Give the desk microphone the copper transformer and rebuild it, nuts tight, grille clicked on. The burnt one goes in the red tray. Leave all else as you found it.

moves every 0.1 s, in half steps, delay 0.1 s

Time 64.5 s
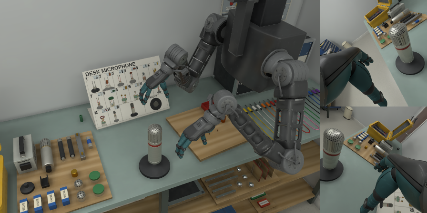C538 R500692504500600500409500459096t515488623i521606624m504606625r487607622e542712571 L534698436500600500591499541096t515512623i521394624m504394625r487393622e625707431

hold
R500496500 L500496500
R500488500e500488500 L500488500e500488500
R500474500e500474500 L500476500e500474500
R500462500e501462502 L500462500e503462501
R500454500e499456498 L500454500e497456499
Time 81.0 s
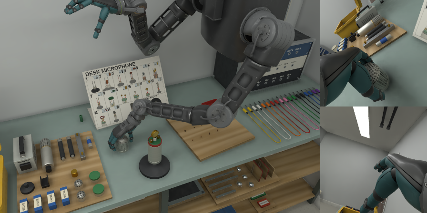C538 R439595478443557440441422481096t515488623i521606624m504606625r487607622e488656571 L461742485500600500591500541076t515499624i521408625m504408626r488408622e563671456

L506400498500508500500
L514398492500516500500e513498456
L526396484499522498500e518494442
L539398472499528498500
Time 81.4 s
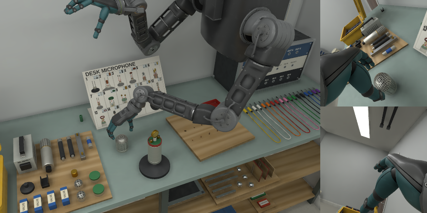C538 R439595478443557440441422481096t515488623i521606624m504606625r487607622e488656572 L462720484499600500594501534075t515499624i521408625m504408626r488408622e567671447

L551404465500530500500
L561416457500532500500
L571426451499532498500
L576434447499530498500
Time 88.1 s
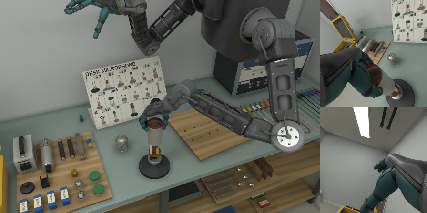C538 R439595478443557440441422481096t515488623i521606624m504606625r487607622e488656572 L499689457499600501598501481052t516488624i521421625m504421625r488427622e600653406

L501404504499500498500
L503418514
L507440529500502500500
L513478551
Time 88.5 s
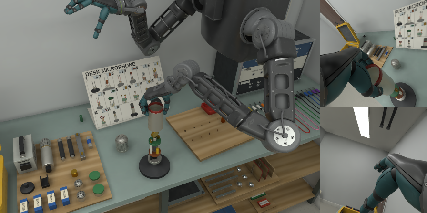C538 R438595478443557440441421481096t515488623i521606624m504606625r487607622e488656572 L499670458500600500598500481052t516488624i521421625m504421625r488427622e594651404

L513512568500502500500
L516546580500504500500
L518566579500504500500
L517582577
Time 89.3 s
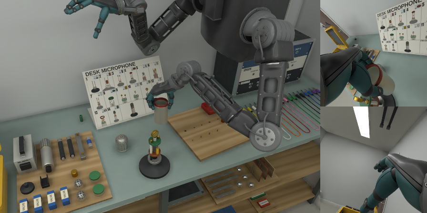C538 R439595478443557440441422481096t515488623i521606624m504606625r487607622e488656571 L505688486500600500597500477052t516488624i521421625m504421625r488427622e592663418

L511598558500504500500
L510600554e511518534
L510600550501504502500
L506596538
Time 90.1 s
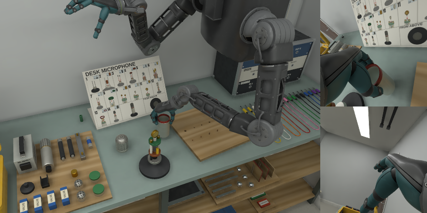C538 R439595478443557440441422481096t515488623i521606624m504606625r487607622e488656572 L509726504500600500596500473052t516488624i521421625m504421625r488427622e597670432

L500506500
hold
hold
hold
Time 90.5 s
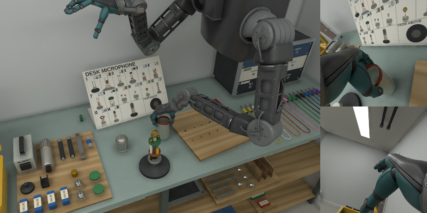C538 R439595478443557440441422481096t515488623i521606624m504606625r487607622e488656572 L509728504500600500596500472052t516488624i521421625m504421625r488427622e597671433

L499502498
L499506498t501477497m500508499
L500510500
L500508500
L500508500
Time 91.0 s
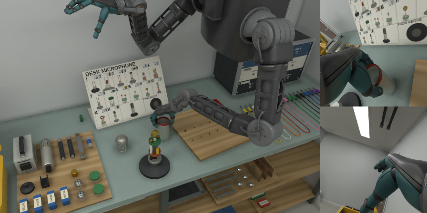C538 R439595478443557440441422481096t515488623i521606624m504606625r487607622e488656572 L509730504500600500596500472052t516488624i521421625m504421626r488427622e597671433

L500508500
L500508500
hold
L498504501
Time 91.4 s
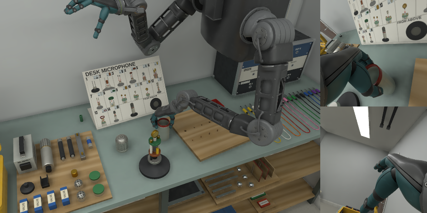C538 R439595478443557440441422481096t515488623i521606624m504606625r487607622e488656572 L509732504500600500596500472052t516488624i521421625m504421626r488427622e597671433

L500504500
L500498500
hold
hold
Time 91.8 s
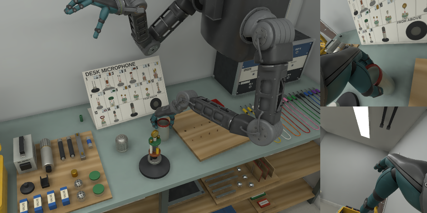C538 R439595478443557440441422481096t515488623i521606624m504606625r487607622e488656572 L509732504500600500596500472052t516488625i521421625m504421626r488427622e597671433

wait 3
L500500500t500480497i500512498
Lt500491499i500506499m500503499
Lt500501500i500499500m500499500
Lt500502500i500497500m500497500r500497500
Lt500504500i500495500m500495500r500495500
Lt500510500i500488500m500487500r500483500
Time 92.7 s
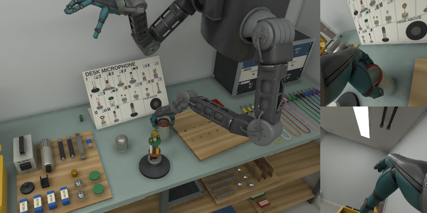C538 R439595478443557440441422481096t515488623i521606624m504606625r487607622e488656572 L509732504500600500596500472057t516491624i521418625m504419626r488426622e597671433

Li500491500m500490500r500483500
Lt499505500
Lt499500500
L500486500
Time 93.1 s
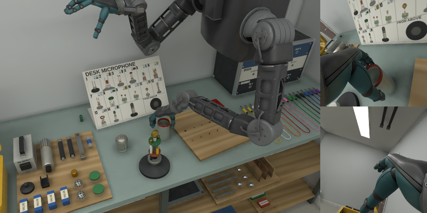C538 R439595478443557440441422481096t515488623i521606624m504606625r487607622e488656572 L509732504500600500596500472076t515499625i521409625m504409626r488409622e597671433

L500468500
L499448498
L501436497
L502448499
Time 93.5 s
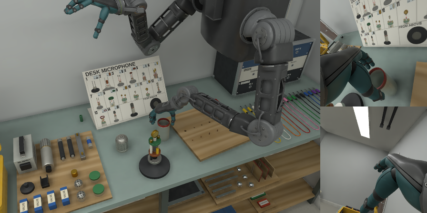C538 R439595478443557440441422481096t515488623i521606624m504606625r487607622e488656572 L509724504499600500596501472075t515498625i521409625m504408626r488408622e597671432

hold
hold
hold
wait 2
Lt500502500i500497501m500499500r500503500
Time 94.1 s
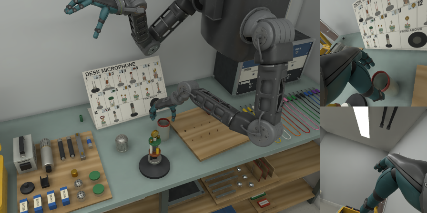C538 R439595478443557440441422481096t515488623i521606624m504606625r487607622e488656572 L509719504500600500596500472075t515498625i521409625m504408626r488408622e597670432

Lt500507500i501492500m501494500r500520495
Lt500511499i502489500m502489500r501544476
Lt500511499i502491499m502487500r502547453
Lt500507499i502493499r502530455
Lt500503499i501497499r502509473
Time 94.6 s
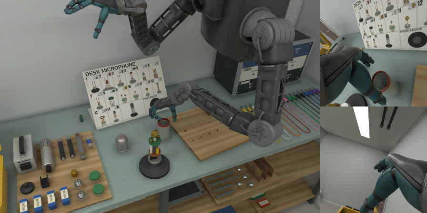C538 R439595478443557440441422481096t515488623i521606624m504606625r487607622e488656572 L509719504500600500596500472096t515509624i523397625m505398626r489452598e597670432

Lr501501491
Lr500500495
Lr500499495
hold
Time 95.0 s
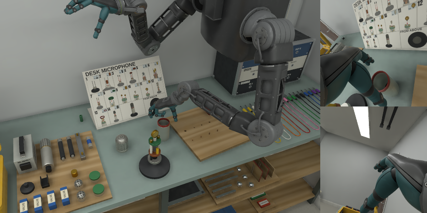C538 R439595478443557440441422481096t515488623i521606624m504606625r487607622e488656572 L509719504500600500596500472096t515512623i524396625m506394626r490461570e597670432

L500498500t500488501i500507500m500507499
L499490496500502500500t500483501i500512500m500512499
L497480493500504500500t500484501i500512500
L497474486500506500500t500487500i500511500m501512500
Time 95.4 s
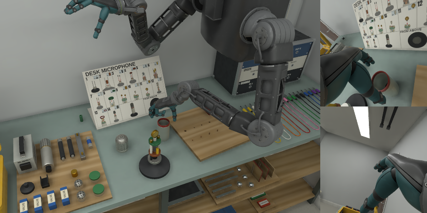C538 R439595478443557440441422481096t515488623i521606624m504606625r487607622e488656572 L509718504500600500596500472079t515499624i524406625m506403625r490460566e596670431

L497470482500508500500t500486500i500513500m501513500
L496468472500512500500t500486500i500512500m500512500
L493462464501514502500t500488500i500512500m500512500
L491460461501516502500t500491500i500512500m500512500
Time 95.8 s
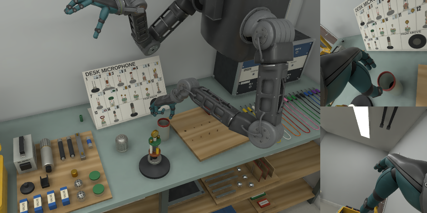C538 R439595478443557440441422481096t515488623i521606624m504606625r487607622e488656572 L508713501499600500594501466052t515485624i524419625m507416625r490460566e595668426

L491460459501518502500t500492500i500512500m500512500
L490462457500520500500t500492500i500510500m500512500
L490464452500520500500t500498500i500505500m500505500
L492464452500518500500t500497500i500503500m500505500e489454444
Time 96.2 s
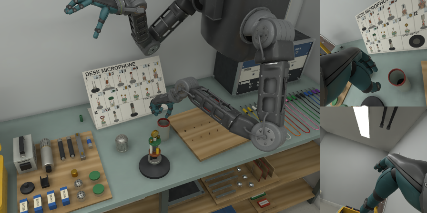C538 R439595478443557440441421481096t515488623i521606624m504606625r487607622e488656572 L506705492498600501589502455027t515474624i524433625m506431625r490460566e593662416

L491464450501518502500i500502500m500501500
L490466450501518502500t501491498i499505499m500504499r500500498
L490468450503520501500t501496499i500503499m500502499r499500500
L489470449502520499500t501490497i499505498m500506498r500500498
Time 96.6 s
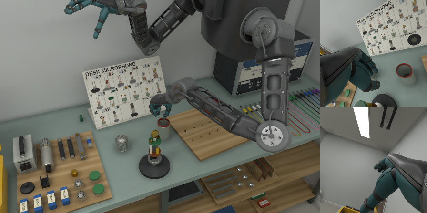C538 R439595478443557440441421481096t515488623i521606624m504606625r487607622e488656572 L504697482497600501583503444019t515470624i523437625m506435625r490460565e592652406

L488472447500518500500t500499500i501500500m500501500r500500501
L488474447500518500500t500494499i500502500m500502500r500500498
L491476448500518500500t499507502i501496501m500497501r500500502
L489478449503518501500m500498501
